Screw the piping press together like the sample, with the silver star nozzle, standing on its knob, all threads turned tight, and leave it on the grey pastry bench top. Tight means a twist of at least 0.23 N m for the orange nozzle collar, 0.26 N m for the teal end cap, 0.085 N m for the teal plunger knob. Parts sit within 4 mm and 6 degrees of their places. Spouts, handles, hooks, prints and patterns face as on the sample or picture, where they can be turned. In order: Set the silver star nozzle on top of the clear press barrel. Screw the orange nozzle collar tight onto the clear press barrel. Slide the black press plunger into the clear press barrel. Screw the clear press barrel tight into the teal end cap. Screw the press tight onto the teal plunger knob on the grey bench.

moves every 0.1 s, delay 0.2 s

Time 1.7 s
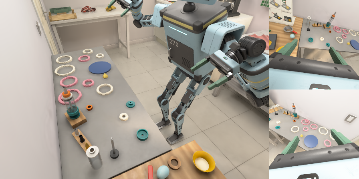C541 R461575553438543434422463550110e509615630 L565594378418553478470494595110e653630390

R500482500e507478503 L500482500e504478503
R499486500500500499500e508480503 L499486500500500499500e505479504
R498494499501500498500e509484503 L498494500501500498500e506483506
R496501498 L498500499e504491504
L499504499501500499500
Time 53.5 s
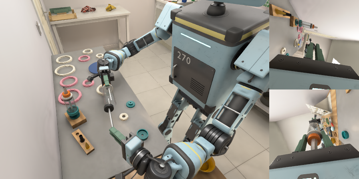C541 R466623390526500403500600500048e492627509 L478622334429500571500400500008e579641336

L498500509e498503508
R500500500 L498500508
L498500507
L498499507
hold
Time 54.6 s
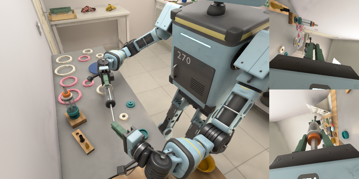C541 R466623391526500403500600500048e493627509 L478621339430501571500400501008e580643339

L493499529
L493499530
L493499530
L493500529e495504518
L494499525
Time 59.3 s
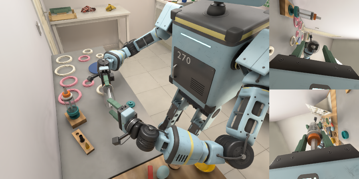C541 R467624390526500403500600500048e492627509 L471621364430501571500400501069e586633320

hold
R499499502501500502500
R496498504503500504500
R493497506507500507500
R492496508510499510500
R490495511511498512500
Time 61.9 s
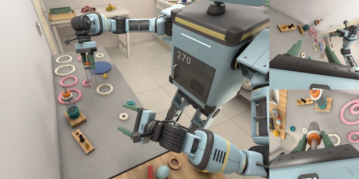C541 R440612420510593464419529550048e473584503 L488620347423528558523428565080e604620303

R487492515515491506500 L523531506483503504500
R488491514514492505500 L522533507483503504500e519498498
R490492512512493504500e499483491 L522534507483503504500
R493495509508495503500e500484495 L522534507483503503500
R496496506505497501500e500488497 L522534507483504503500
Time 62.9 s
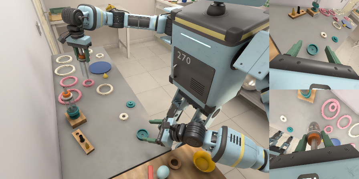C541 R431606431501600500407501536048e471571493 L513653354423550541539485591080e626621303

L508512503494502501500
L503506501
hold
hold
hold
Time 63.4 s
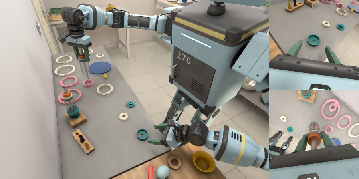C541 R431606431501600500407501536048e471571493 L519663356424555536543501590080e630624306

hold
L496503502
L491506505
L485511507
L481514509501500499500
L481514509
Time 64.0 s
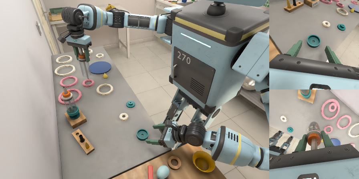C541 R431606430501600500407501536048e471571493 L516664357424555536543501590080e628626307

L484512508500500500500
L488509506
L492506505
L496503503
hold
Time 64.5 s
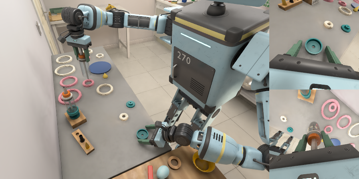C541 R431606430501600500407501536048e471571493 L507671361425555536543500590080e620633311

L500500499
hold
L500500500500500500473
L500500500
hold
hold
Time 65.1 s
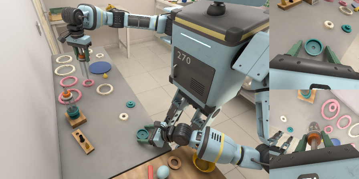C541 R431606430501600500407501536048e471571493 L507671362425555536543500590071e619634312

R500500500500498500500 L500499500
R500500500500488500500e501494502 L500494500e498496496
R500500500500477500500 L498488501
R500499500500465501500 L489484504
R500500500500456500500 L477484508500501500500
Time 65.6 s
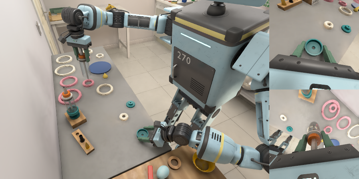C541 R431606430501600500404501529048e471570493 L507670362425555536543500590059e618633312

R500500500500452500500 L464488512500502500500
R500500500501453500500e501496501 L455493516500502500500
R500500500501460500500 L451495518499502500500
R500499499500470500500 L451494518499502500500
R502502495500481500500 L452495518499502500500
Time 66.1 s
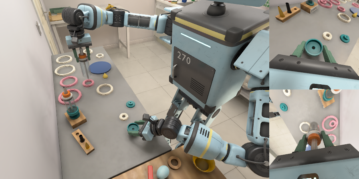C541 R431606430500600500411500454048e471570494 L492664366425555538545499589059e603634314

R505503488500489500500 L453495518500502500500
R509507476500490500500 L456495516500502500500
R513511465500487500500 L461496513499502500500e461487517
R516513457500484500500 L472497509
R517514454500483500500 L482497505500501500500
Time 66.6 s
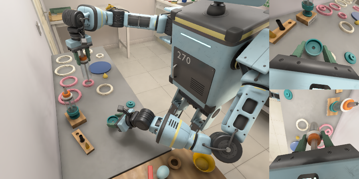C541 R433608425500600500434500425048e471570490 L466661376427555541549500587059e578632325

R518514453500482500500 L493499503
R517514452500482501500
R517514452500482501500 L500500500
R518515453500482500500
R516514457500484500500
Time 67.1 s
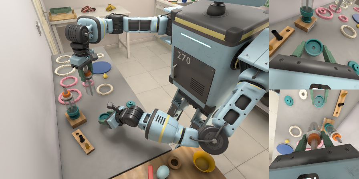C541 R442615401500600500461500408048e471573472 L457660379428556542550500586059e569629329

R514512462500486500500
R510508472500489500500
R507505483500493500500
R503502492
hold
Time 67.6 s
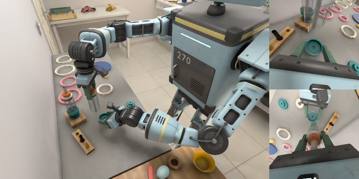C541 R451623379500600501488501401048e476575452 L457660379428555542550500586059e569629329

hold
hold
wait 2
L501500499
hold
hold
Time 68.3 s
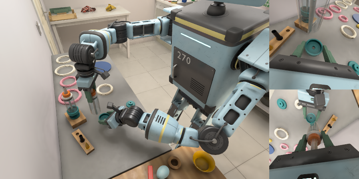C541 R451623377500600500491500400048e476575450 L457660379428555542550500586059e569629329

hold
R504502501
R510505502499500500500
R517509503
R521512504499500500500
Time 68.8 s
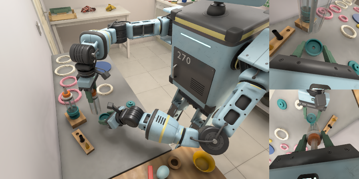C541 R453624377500600500491500400048e476575450 L458660378428555542550500586059e569629329

R517516503
R510517502 L500500500
R504515501
R501512500499499500500
R500510500
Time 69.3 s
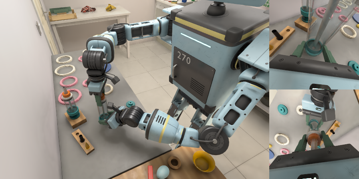C541 R460631379500600499491499400048e474580456 L458660378428555542550500586059e569629329

R500508500500500500500
R500504500
R500501500
R500500501
hold
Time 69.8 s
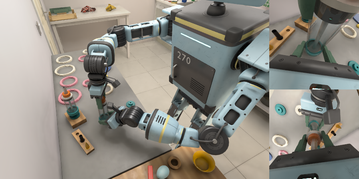C541 R460636379500600499491499400048e474583456 L458660378428556542550500586059e569629329

R500500501
hold
hold
R500503500
R499506501
R499508501
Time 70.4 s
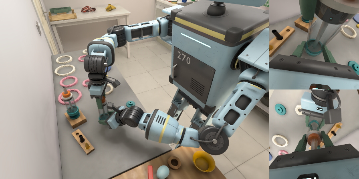C541 R460636379500600498491498400048e474583457 L458660378428555542550500586059e569629329

R500507500
hold
hold
R500500500
hold
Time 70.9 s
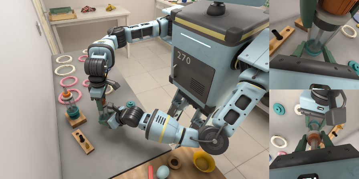C541 R460639379500600499491499400048e474584457 L458660378428555542550501586059e569629329

R500500500500502500500
R500500500500512500500
R501500500500525500500
R501501500500539500500
R501501501499548499500
R500500501499552499500
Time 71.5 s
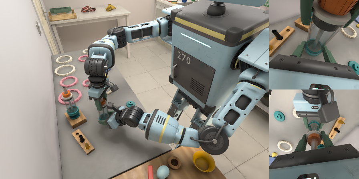C541 R460639379499600499466499406048e474584456 L458660378428555542550501586059e569629329

R500500501499553499500
R500500500500554499500
R501500500500554499500
R501500500499554500500
R501500500499554500500
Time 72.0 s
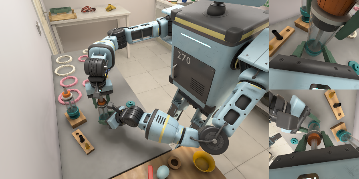C541 R460639380500600500403500476048e475586456 L458660379428556542550501586059e569629329

R501499500499553499500
R501499500500553499500
R501500500500554499500
R501500500499554499500
R500500500499554499500
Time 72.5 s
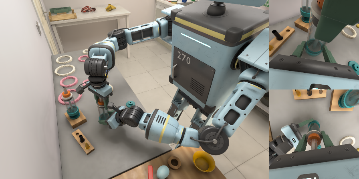C541 R460639380500600500427500568048e475587456 L458660379428555542550501586059e569629329

R500500500500554499500
R500500499500554499500
R501500499500553500500
R501500500500553500500
R500500500499554499500
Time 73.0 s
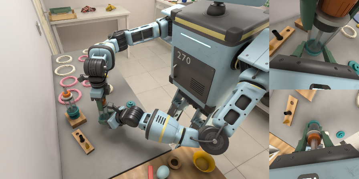C541 R460639379501600499518500598048e475589456 L458660378428555542550501586059e569629329

R500500500499554499500
R500499500500552499500
R500499499500543499500
R500500499500533499500
R500500500500518499500
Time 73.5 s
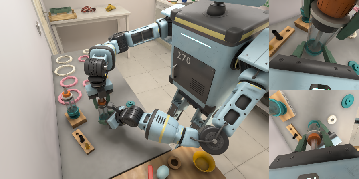C541 R460639379501600499591500541048e476592455 L458660378428555542550501586059e569629329

R501499500500506500500
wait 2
R500500500
hold
R500500500500500499512
hold
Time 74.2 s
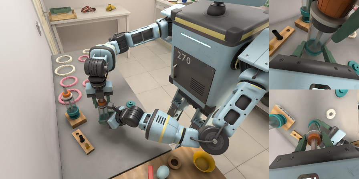C541 R460639379501600499598500519048e476593455 L458660378428555542550500586059e569629329

hold
hold
R500500500500494501500
R500500501500482501500
R500500501500468500500
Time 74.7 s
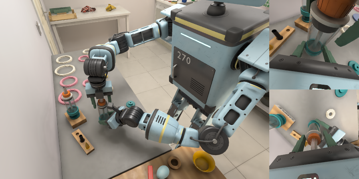C541 R460639379501600499598499519060e476593455 L458660378428556542550500586059e569629329

R501500500500456500500
R500500500500450501500
R500500501500447501500
R500500501501447501500
R500500501501447501500
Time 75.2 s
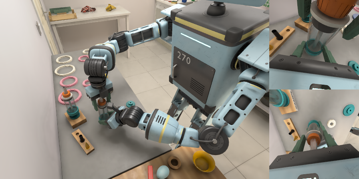C541 R461639379501600499568500573060e476591456 L458660378428555542550500586059e569629329

R500500500500447500500 L500500500
R500500500500447500500
R500500501501447501500
R500499501500446501500
R500500500500446501500
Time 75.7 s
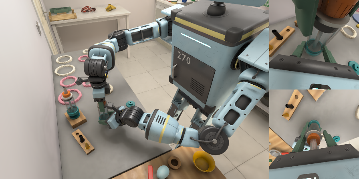C541 R461639380501600499476501597060e475589456 L457660378428555542550500586059e569629329

R499500500500447501500
R499500500501447501500
R499500501501447501500
R500500500500447500500
R500500500500447500500
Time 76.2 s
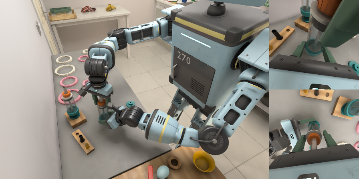C541 R460639380500600500406500533060e475587456 L457660378428556542550500586059e569629329

R500500500500447501500
R500500500501447501500
R500500499501447501500
R500500499500447500500
R500500500500446500500
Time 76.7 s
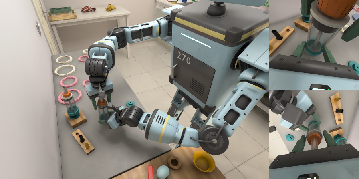C541 R460639380499600499420499440060e474585457 L457660379428555542550500586059e569629329

R499500500500446501500
R500500499501447501500
R501499499501447501500
R501499499500447501500
R500500500500447501500
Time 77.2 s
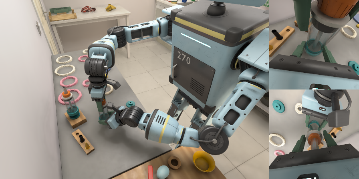C541 R460639379500600498507498400060e474584457 L457660379428556542550500586059e569629329

R500501500501452500500
R500500500501461500500
R501500500500475500500
R500500500500489500500
hold
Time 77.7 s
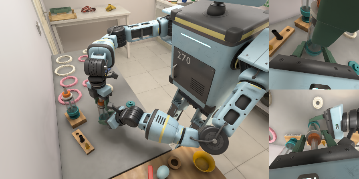C541 R460639379501600498582498443060e474583456 L457660378428556542550500586059e569629329

hold
R500500500500500501481
hold
hold
hold
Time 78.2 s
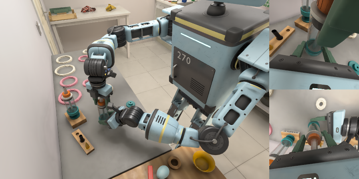C541 R460639379500600498588499452059e474583456 L457660378428555542550500586059e569629329

R500500500500502500500
R500500500500512499500
R500500500500525499500
R500500500500538499500
R500500500499548499500
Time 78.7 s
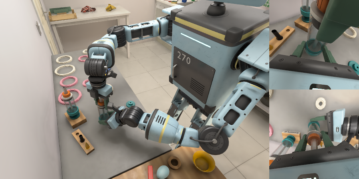C541 R460639379500600498584499446048e474583456 L458660378428556542550500586059e569629329

R500500501499552499500
R500500501500553499500 L500500500500500501500
R500500501500553499500
R500500500500553499500
R501500500499552499500
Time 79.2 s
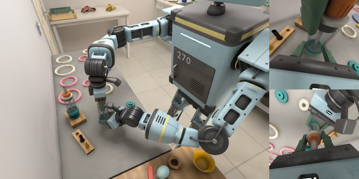C541 R460639379500600498514498401048e474584457 L458660379428556542550500586059e569629329

R501500501499552499500
R501500501500553499500
R500500501500553499500
R501500500499553499500
R501500500499553499500
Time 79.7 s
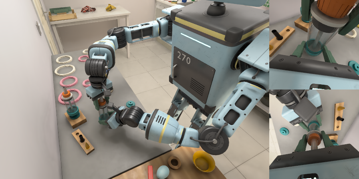C541 R460640380499600499426499433048e474585456 L458660379428555542550501586059e569629329

R501499500500553499500 L500499500
R501500500499553499500
R501500500499553499500
R501500500499553499500
R501500500499553499500
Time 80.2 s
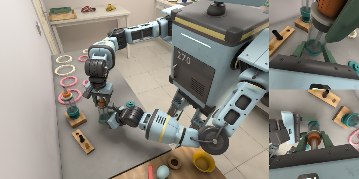C541 R460640380500600500403500525048e475586456 L458660378428555542550501586059e569629329

R501500500499552499500
R501500500499552499500
R501500499500553499500
R501500499500553499500
R500500499499553499500
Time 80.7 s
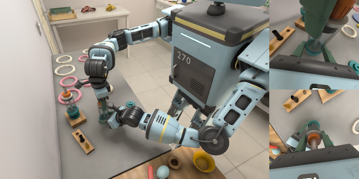C541 R460640380501600499467501594048e475588456 L458660378427555541550502586059e569629329

R500500500499553499500
R500500500499553499500
R500500500499553499500
R500500499499551499500
R500500499500544500500
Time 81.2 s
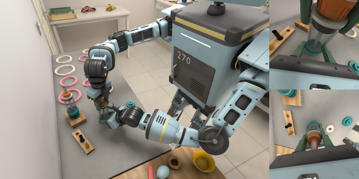C541 R460640379501600499560500580048e476591456 L458660378428555542551501586059e569629329

R499500499500535500504
R500500500500521500500
L500500500500497500500
hold
hold
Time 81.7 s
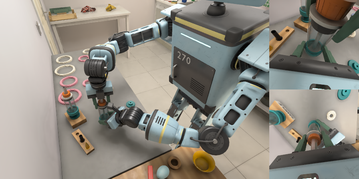C541 R461640379501600499597499526048e476592455 L458660379429555543552500585059e569629329

hold
hold
L499500500500498500521
hold
hold
L500501499
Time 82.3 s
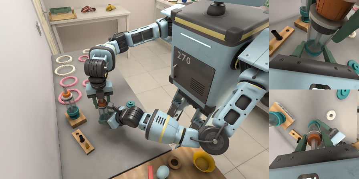C541 R460640379501600499597499524048e476592455 L458660379428555543551500586067e569629329

R500498500 L503500498
R500497500500498500500 L507498495
R500493500500495500500 L515495490
R500488500500492501500 L525493485
R500485500501490501500 L533495493500503500500
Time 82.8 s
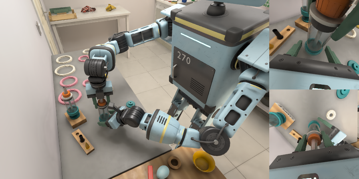C541 R460640379501600499597499524048e476592455 L459660378428555541550500587079e571629328

R501484500501489501500 L537499511500508499500
R501487500501491500500 L537503528500513499500
R499491501501494500500 L536506537500515500500
R499495500500490500500 L536508541500515500500
R500498500500480500500 L536508541500515500500e504503500
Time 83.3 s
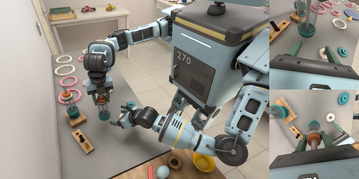C541 R461633379500600500592500540048e475588455 L476658380433556548559500581079e582631320

R500499500500468500500 L534507539500515500500
R500499500500456500500 L531506536501514500500
R500499500500449500500 L525505529501511500500
R500500500501447501500 L518503520501507500500
R500500500501446501500 L510502510500504500500
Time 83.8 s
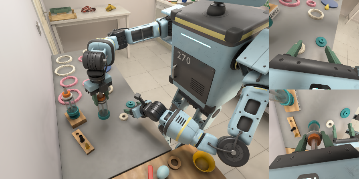C541 R460631379500600500563500577048e475586455 L494662401448556565578501562079e585633321

R501500500501446500500 L504501504500502500500
R500499500500446500500
R499500500500446500500
R500499500501446500500
R500499500501446500500
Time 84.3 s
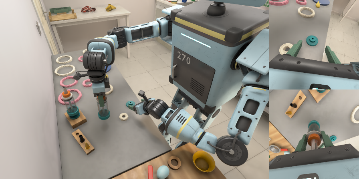C541 R460632379500600500469500595048e475584455 L499663407453555569582500557079e585634322

R500499500501446500500
R500500500500447500500
R500500500500446500500
R500500500501446500500
R500499500501446500500
